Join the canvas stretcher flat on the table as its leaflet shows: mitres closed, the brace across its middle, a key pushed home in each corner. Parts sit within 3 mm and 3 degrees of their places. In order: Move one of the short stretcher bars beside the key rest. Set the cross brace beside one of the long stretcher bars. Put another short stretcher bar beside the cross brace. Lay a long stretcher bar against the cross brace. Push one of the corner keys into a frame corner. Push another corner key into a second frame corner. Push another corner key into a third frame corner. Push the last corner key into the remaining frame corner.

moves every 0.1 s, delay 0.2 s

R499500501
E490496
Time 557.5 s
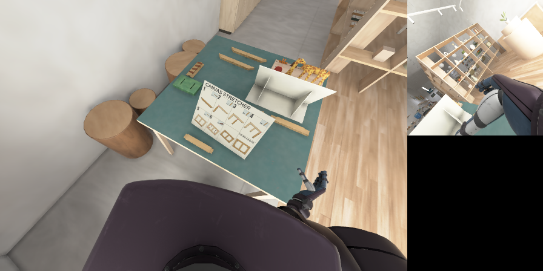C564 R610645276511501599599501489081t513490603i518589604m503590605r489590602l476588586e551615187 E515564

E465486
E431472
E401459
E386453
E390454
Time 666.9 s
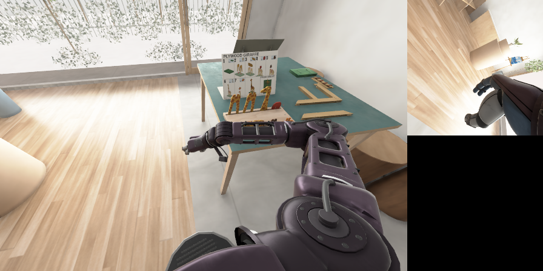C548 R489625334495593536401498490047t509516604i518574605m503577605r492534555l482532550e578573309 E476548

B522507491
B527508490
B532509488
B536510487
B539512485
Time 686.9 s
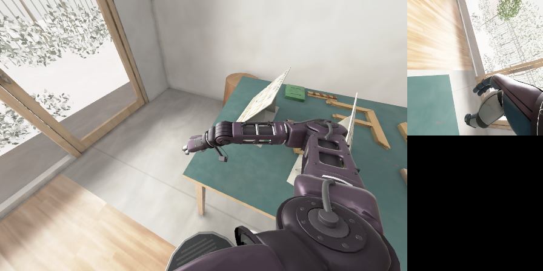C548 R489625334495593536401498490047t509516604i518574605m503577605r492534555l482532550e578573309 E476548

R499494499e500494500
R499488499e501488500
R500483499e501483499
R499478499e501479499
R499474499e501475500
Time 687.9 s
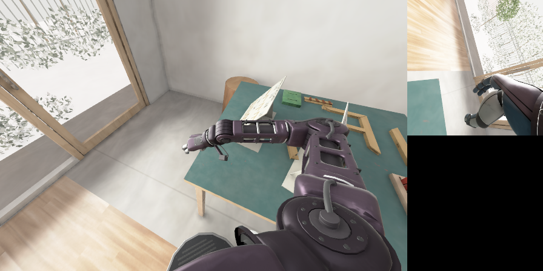C548 R489623334495593536401498490047t509516604i518574605m503577605r492534555l482532550e578573309 E476548

R499479499e500478500
R499480499e501479499
R499477499e501477499
R499476499e501475500
R499477499e501477500
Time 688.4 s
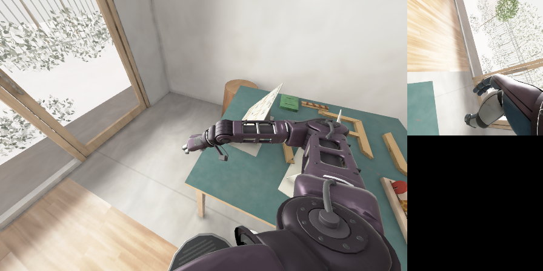C548 R489624333495593536401498490047t509516604i518574605m503577605r492534555l482532550e578574309 E476548

R499478499e501479499
R499477499e501478499
R499476499e501476499
R500476499e501475500
R500478499e501478500
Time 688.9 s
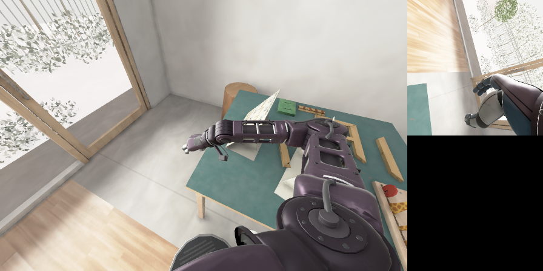C548 R489623333495593536401498490047t509516604i518574605m503577605r492534555l482532550e578574309 E476548

R499481499e501481499
R499480499e500480499
R499477499e500477499
R499475499e501475500
R499478499e501477500
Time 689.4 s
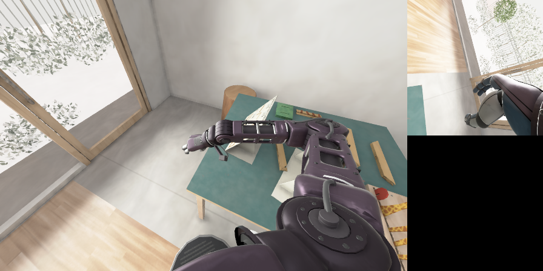C548 R489623333495593536401498490047t509516604i518574605m503577605r492534555l482532550e578574309 E476548

R499479499e501479500
R499481500e501480499
R499482499e500480499
R499484499e500480499
R499488499e501485499
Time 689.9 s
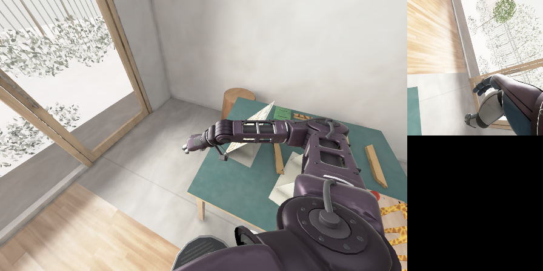C548 R489624334495593536401498490047t509516604i518574605m503577605r492534555l482532550e578574309 E476548

R499493499
R499497499
hold
hold
hold
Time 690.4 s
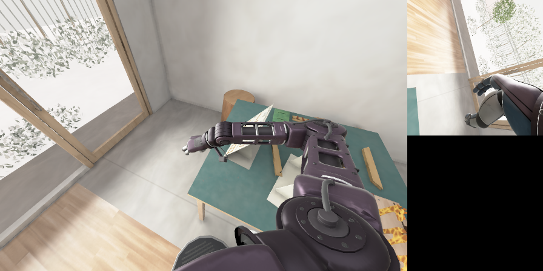C548 R489625334495593536401498490047t509516604i518574605m503577605r492534555l482532550e578573309 E476548

B500500499
B502500490
B505499475
B508499460
B511498447
R500500500 B513498437
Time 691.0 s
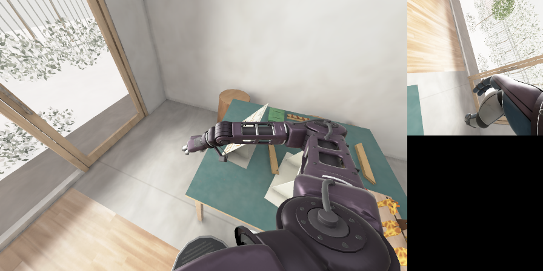C548 R489625334495593536401498490047t509516604i518574605m503577605r492534555l482532550e577573310 E476548

B514497432
B514497432
B513497434
B511498442
B509499453
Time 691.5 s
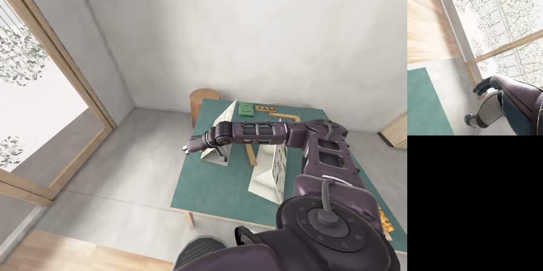C548 R489625334495593536401498490047t509516604i518574605m503577605r492534555l482532550e576573310 E476548

B507499467
B503499484
hold
hold
hold
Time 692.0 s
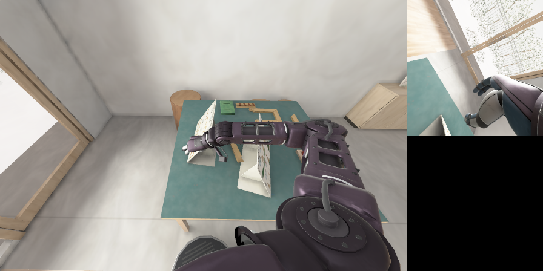C548 R489625333495593536401498490047t509516604i518574605m503577605r492534555l482532550e578573309 E476548

hold
hold
R517500506501502497500t504495500i502498500m502498500
R535500512501504493500i502495500m502495500
R549500516501506491500
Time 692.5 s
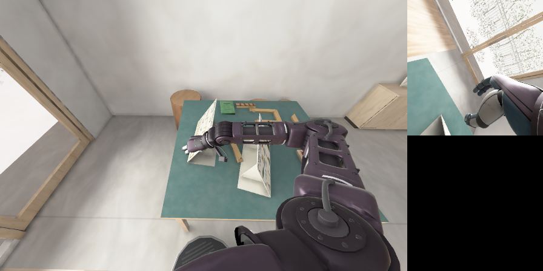C548 R489625334495593536401498490047t509516604i518574605m503577605r492534555l482532550e578573309 E476548

R553501517502507490500i501495500m501495500
R554501518502507489500m500495500
R554501519502507488500t500504500m500499500
R554500519501507489500t500499500m500497500
R555500519501507489500t500499500
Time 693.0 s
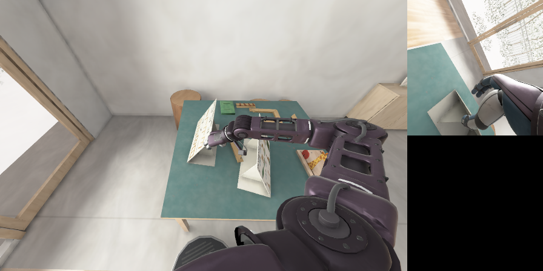C548 R515626343514591538401514501045t513511604i520568605m505569605r492534555l482532550e588567301 E476548

R555500520501507489500m500498500
R555501520501507489500
R555501520502507489500
R554503519502507489500
R548511517501507489500
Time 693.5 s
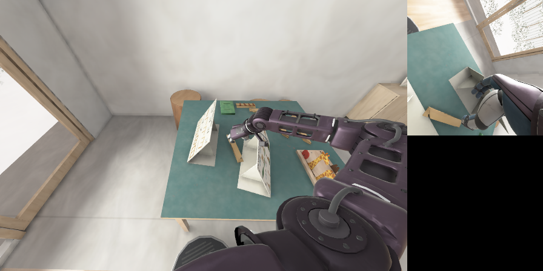C548 R543626353534586537406532512044t513511604i520568605m505568605r492534555l482532550e595561294 E476548

R540520514501507490500
R529525511501506491500
R521525508501504493500
R511516504500502496500
R504506501500501498500
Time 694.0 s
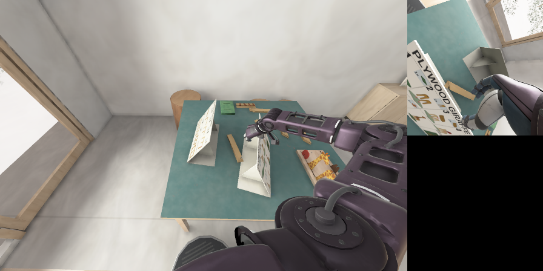C548 R564634360552579534414546523044t513511604i520568605m505568605r492534555l482532550e596561292 E476548

hold
hold
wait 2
R498499499
hold
hold
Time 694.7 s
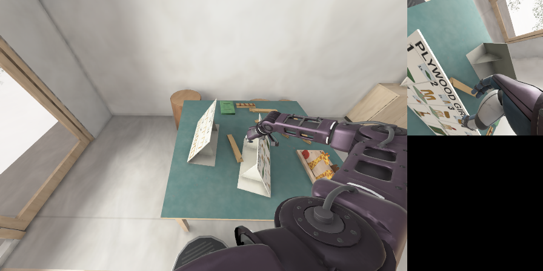C548 R566637361554577533416548524044t513511604i520568605m505568605r492534555l482532550e596563293 E476548

hold
R502505498
R504510498
R506513497
R506514497
R506514497
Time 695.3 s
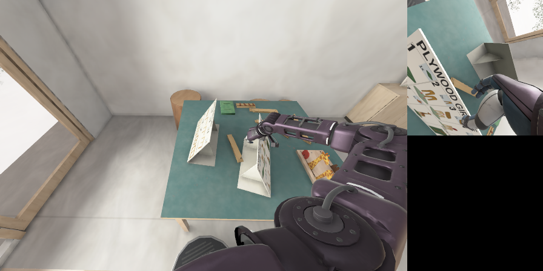C548 R567638361554577533416548524044t513511604i520568605m505568605r492534555l482532550e596563293 E476548

R505513497
R506513497
R506513497
R503509497
hold
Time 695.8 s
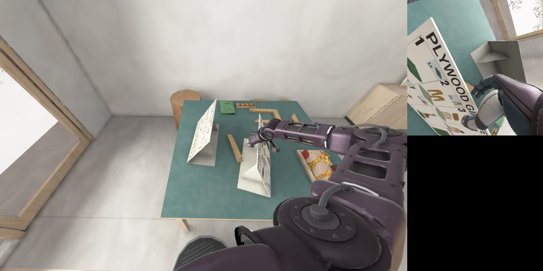C548 R571645360554577533416548524044t513511604i520568605m505568605r492534555l482532550e595565293 E476548

hold
hold
Rt500505500i500495500m500495500
hold
Ri500495500m500495500
Rt500504500i500495500m500495500
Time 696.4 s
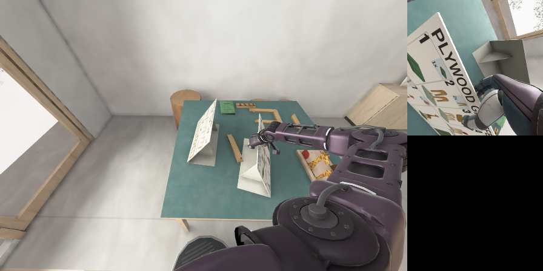C548 R572648359554577533416548524042t513512604i520567605m505567605r492534555l482532550e595565293 E476548

Rt500504500i500495500m500495500
Ri500495500m500495500
Rt500504500i500495500m500495500
Rt500504500i500495500m500495500
Rt500504500i500495500m500495500
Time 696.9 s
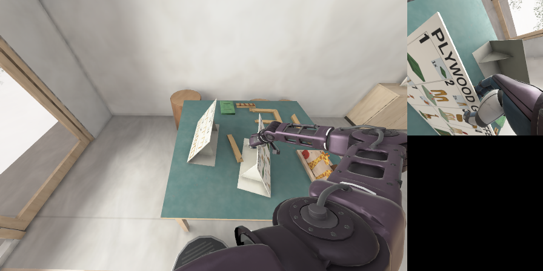C548 R572648359554577533416548524027t513518604i520558605m505558605r492534555l482532550e595565293 E476548

Rt500504500i500495500m500495500
Rt500504500i500495500m500495500
Rt500504500i500495500m500495500
Rt500504500i500495500m500495500
Rt500504500i500494500m500495500
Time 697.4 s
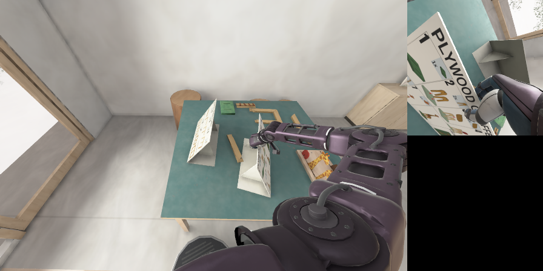C548 R572648359554577533416548524015t513524604i520551605m505551605r492534555l482532550e595565293 E476548

Rt500504500i500494500m500495500
Rt500504500m500499500
Rt499505500i499499499
Rt499505500
Rt500503500
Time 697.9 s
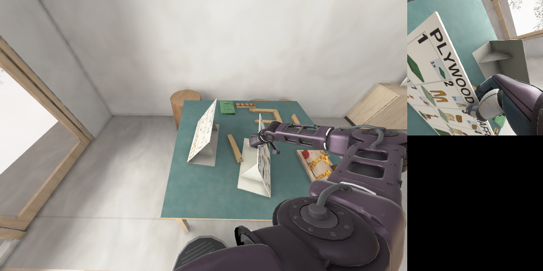C548 R572648359554577533416548524002t513529604i521544606m505545606r492534555l482532550e595565293 E476548

Rt501504498i499493498m500496498
Rt501508496i498490497m500493496r500500498l501501498
Rt502513494i497488496m499491495
Ri497491497m499493497r500500497
Rm499495498l500500498
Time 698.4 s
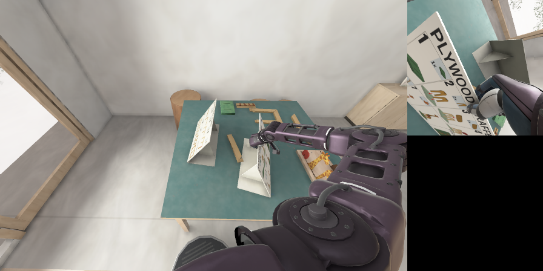C548 R572648359554577533416548524000t513532604i520544606m505544605r492534555l482533549e595565293 E476548

R501498498500499500500r500500498
R503498496500498499500r500500498l500500498
R505498493500497499500t501513495i498491496r500500498l500501498
R506499491500497500500
R508499490500496500500r500500498l500501498
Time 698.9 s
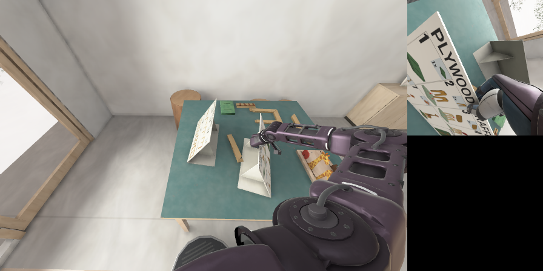C548 R573647359554577534416549523000t513532604i519543606m505543605r492533551l482533546e596565292 E476548

R509499489501495500500
R509499488500495500500
R510498487500495500500r500501499l500501499
R510499487500495500500
R511499487500495500500
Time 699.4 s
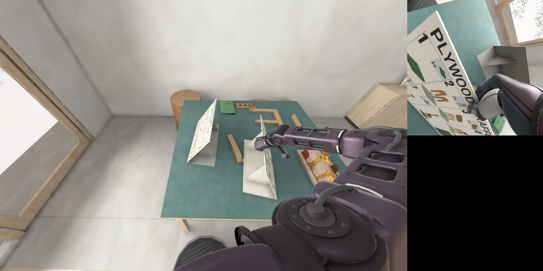C548 R577647354551577538414548517000t512532604i520543606m505543605r492533549l482535544e598562289 E476548

R511499488500495500500
R511499488500494499500r500501499
R511500488500494499500
R511500488500495500500
R510499489500496500500
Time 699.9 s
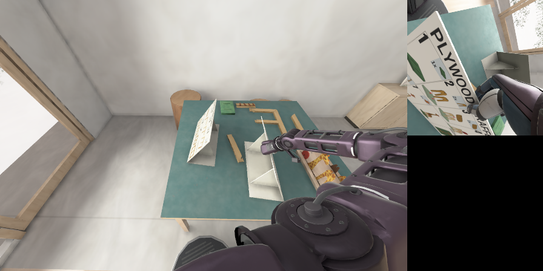C548 R583647349547577543413549509000t512532604i520543606m505543605r492535548l481535543e601558284 E476548

R509499490500496500500
R507500492500496500500
R505500494
R502500497
hold
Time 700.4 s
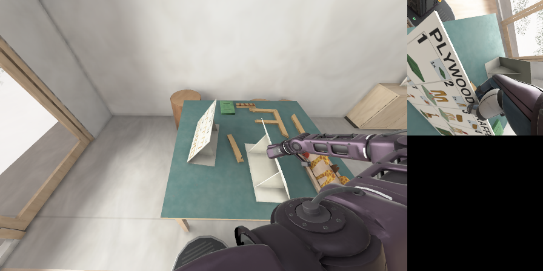C548 R588647344544577546412548502000t512532604i520543606m505543605r492535547l481535543e603555281 E476548

hold
R498499499
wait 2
Rt501507498i499496499m500498499
Rt501500500i500499500m500499500
Rt500498500i500502500m500502500
Rt500496500i500504500m500504500
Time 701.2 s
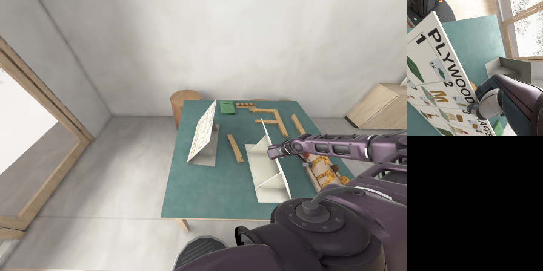C548 R588647344544577546412548502000t512532604i520543606m505544605r492535547l481535543e603554281 E476548

Rt500490500i500514499m500512500r500500501l500500501
Rt500477500i501529497m500523500l501498504
Rt500476500i501536494m500526500r500499505l500499503
Rt500483500i500523498r500499504l501498505
Ri499507501
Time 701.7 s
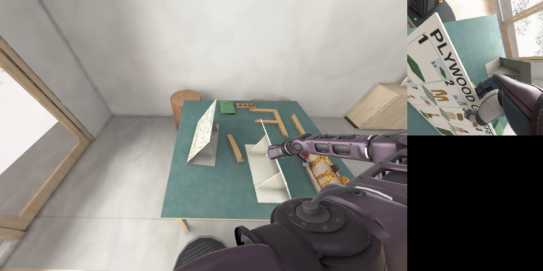C548 R589647344544577546412548502032t513516605i520561605m505560605r492535548l482534545e603554281 E476548

Rr500500502
Rm501501500r500500502
Rl500500501
R496496500500499500500r500500502
R492489500l500500501
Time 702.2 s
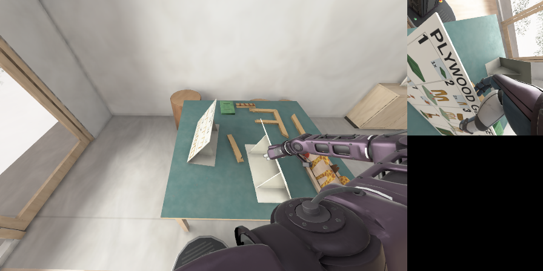C548 R589647344544577546413548502058t512504604i519575605m505574605r492534553l482533549e603554281 E476548

R489483499e504496493
R488481499r500500501
R488481499
R488481500
R489482502498504500500
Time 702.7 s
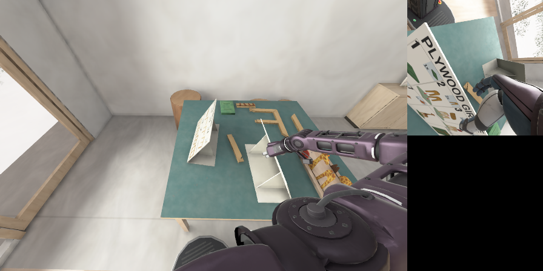C548 R585641344543577547412548501058t512504604i519575605m506574605r492534555l482533550e604553278 E476548

R491485507496511501500
R492487511495517502500
R492488513495520503500
R493488512495521503500
R494488512495520504500
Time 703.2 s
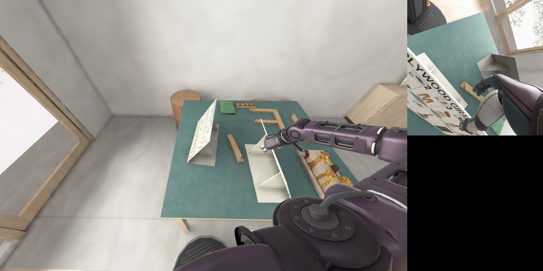C548 R581633347548580535413547513058t512504604i519575605m506574605r492534555l482533550e604552279 E476548

R494488512495520504500
R494490512495520505500
R493492513496520505500
R493494514497519505500
R493496515497520505500
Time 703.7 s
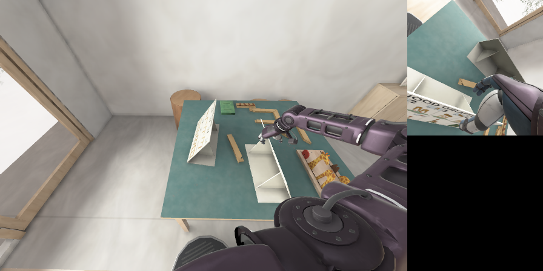C548 R579628352550586510418543539058t512504604i519575605m506574605r492534555l482533550e602555284 E476548

R493498515497520505500
R492499515498520505500
R493499515498519506500
R494499514499520506500
R494499514499520506500
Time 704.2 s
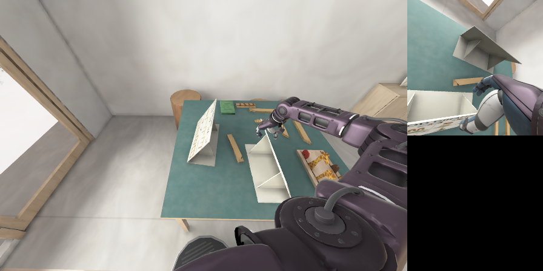C548 R575627359542590490432539562058t512504604i519575605m506574605r492534555l482533550e598559290 E476548

R493499514500520506500
R493499515500520506500e492501510
R494499514501519506500e492501511
R494499514501519506500
R494499513501520506500
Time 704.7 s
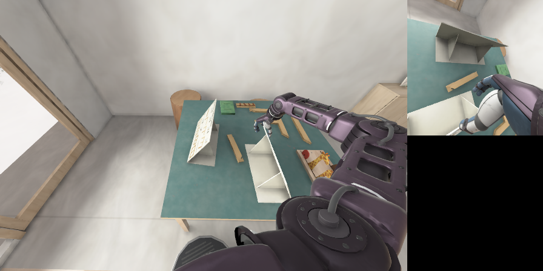C548 R572627366526594476453534582058t512504604i519575605m506574605r492534555l482533550e593562296 E476548

R494499513502520505500
R494499513503520505500
R494499513503520505500
R494499512503520506500
R494499512504520505500
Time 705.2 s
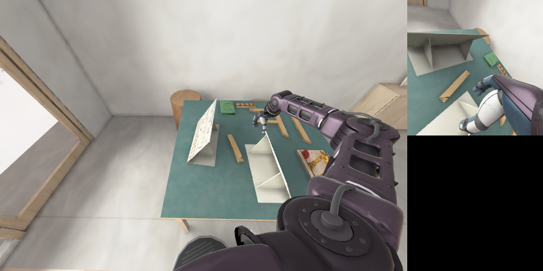C548 R569627373508596473481528594058t512504604i519575605m506574605r492534555l482533550e590564300 E476548

R494500512504520505500
R494500512504519505500
R494499512504519504500
R493499512505520504500
R493499512505520504500
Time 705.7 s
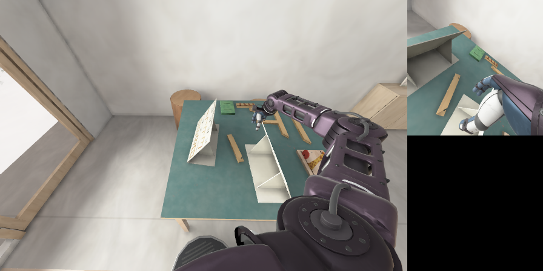C548 R566627379490597479511522597058t512504604i519575605m506574605r492534555l482533550e588566302 E476548

R494500511505520503500
R494500511505520503500
R493499511506520503500
R493499511506520502500
R493500510506520502500
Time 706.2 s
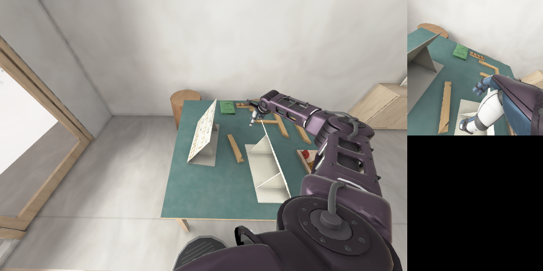C548 R563627386479597492542516589058t512504604i519575605m506574605r492534555l482533550e584567305 E476548

R493500510506520502500
R493501510506520501500
R493502510506520501500
R493504510506520500500e484506510
R494504507505516500500e487503508
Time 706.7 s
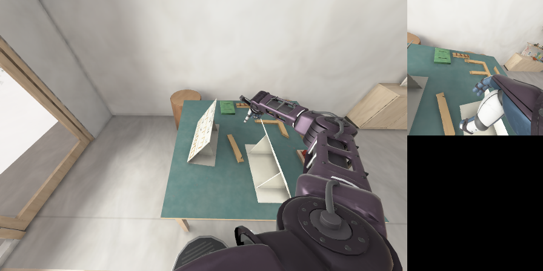C548 R560628392476597510570510571058t512504604i519575605m506574605r492534555l482533550e580570308 E476548

R497501503503509500500
hold
hold
hold
hold
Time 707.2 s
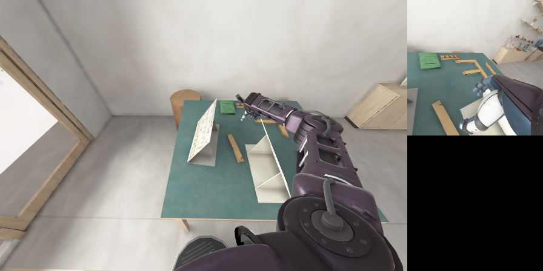C548 R558629395478596519582507557058t512504604i519575605m506574605r492534555l482533550e575572311 E476548

hold
hold
hold
R500499498
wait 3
R497503502502507500500
R495506505505515499500
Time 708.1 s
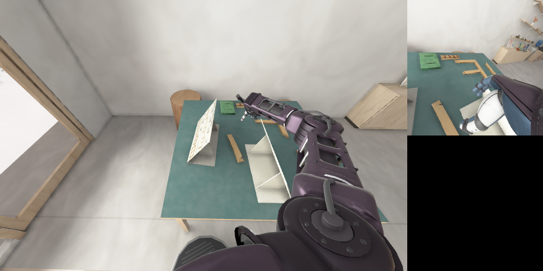C548 R558629395478596519582507557058t512504604i519575605m506574605r492534555l482533550e575571311 E476548

R493508508506520499500
R492508508506520499500
R492509508506520499500
R494508507506519498500
R496504504504513498500
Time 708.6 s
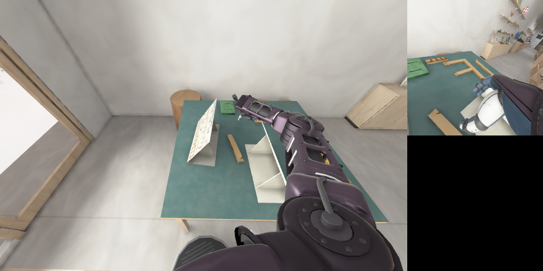C548 R556632399486594531594503535058t512504604i519575605m506574605r492534555l482533550e568575315 E476548

hold
R499499499
R500499498500500500500
hold
R499500499
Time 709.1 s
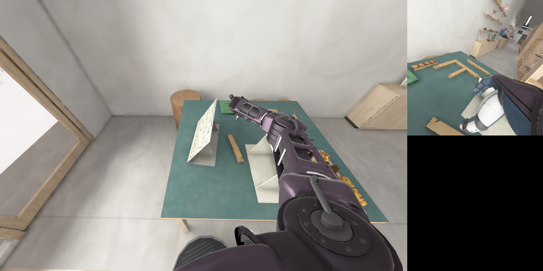C548 R556634401493593537598500520058t512504604i519575605m506574605r492534555l482533550e559578318 E476548

R499503499e500503501
R499508499e500508500
R500513498e501514500
R500519498e500519500
R500523498e500523500
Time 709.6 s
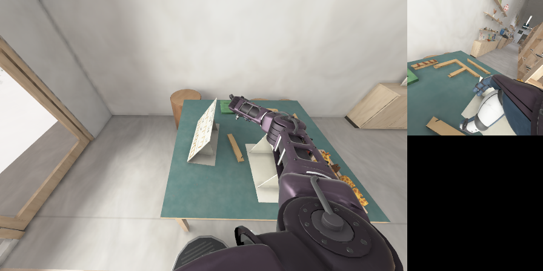C548 R555634401492593537598500520058t512504604i519575605m506574605r492534555l482533550e559577318 E476548

R499527499e498526500
R499527499e498527500
R499526498e499526500
R500523498e500524500
R500521498e500522500
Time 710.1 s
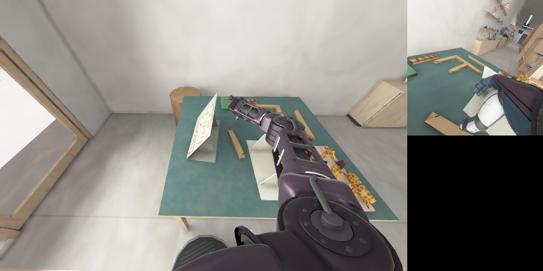C548 R555636401492593537598500520058t512504604i519575605m506574605r492534555l482533550e558577318 E476548

R499519499e500521500
R499520499e500522500
R499522499e500523500
R500524499e500524500
R500523499e500524500
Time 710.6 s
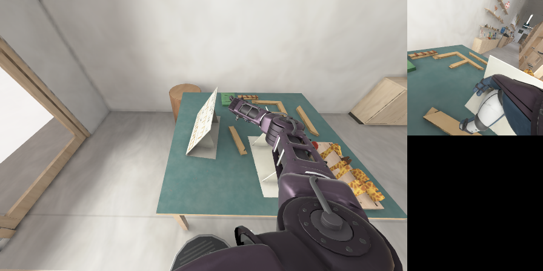C548 R555636401492593537598500520058t512504604i519575605m506574605r492534555l482533550e558577318 E476548

R499522498e501524500
R499523498e500525500
R500522498e500524500
R500521499e500522500
R499521499e500522500
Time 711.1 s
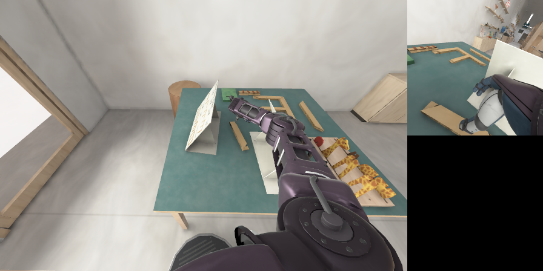C548 R555636401492593537598500520058t512504604i519575605m506574605r492534555l482533550e558577318 E476548

R499522499e500524500
R499522499e500524500
R500523499e500525500
R500524498e500525500
R500523498e500524500
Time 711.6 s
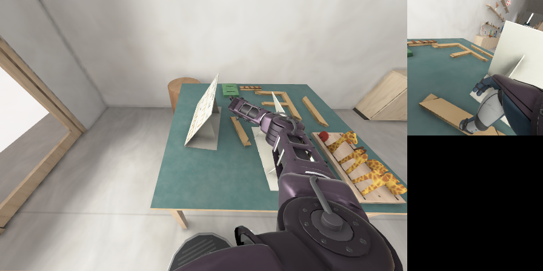C548 R555636401492593537598500520058t512504604i519575605m506574605r492534555l482533550e558577318 E476548

R499521499e500522500
R499518499e501521500
R499515499e503519500
R500509499e502513500
hold
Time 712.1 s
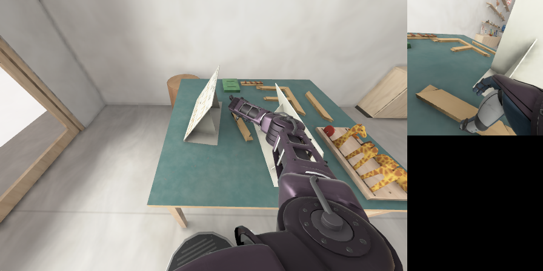C548 R555635401492593537598500520058t512504604i519575605m506574605r492534555l482533550e559577318 E476548

hold
R499500498
hold
hold
hold
R500508500500499500500
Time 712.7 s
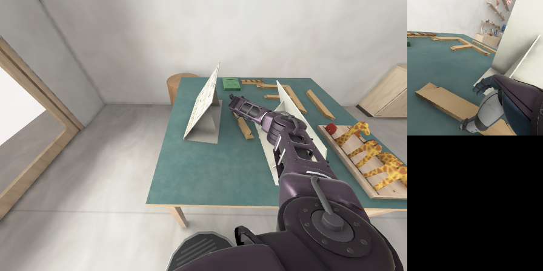C548 R556634401492593537598500520058t512504604i519575605m506574605r492534555l482533550e559577318 E476548

R500516501
R499518501
R499514500
R500511499
R500511499
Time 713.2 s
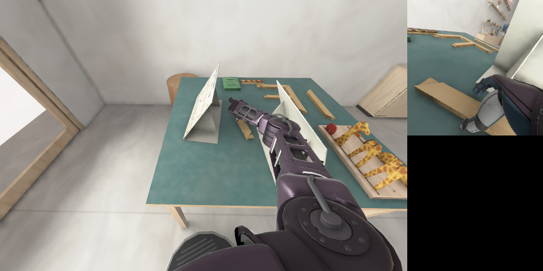C548 R555640402492593536598500521058t512504604i519575605m506574605r492534555l482533550e556580318 E476548

hold
R499502499
hold
hold
hold
